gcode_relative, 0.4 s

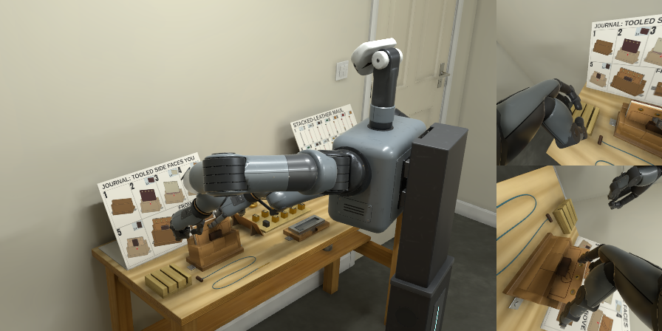R 550 23 143, 58 -34 -74, 46 88 -4, 70, tips 17 -13 122, 29 103 124, 6 44 75, -13 40 67. L 531 235 188, 13 -37 -92, -83 -54 10, 5, tips 17 -32 108, 25 -61 109, 6 -44 75, -13 -40 67. Base. Camera -459 1385 1058, 51 -76 -39, -83 -56 1

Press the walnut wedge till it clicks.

T1 G91 G1 X-3.2 Y-11.8 Z-11.7 A-0.3 B0.1 C-0.3 S70.1
T2 G91 G1 X0.0 Y0.0 Z0.0 A0.0 B0.0 C0.0 S4.8
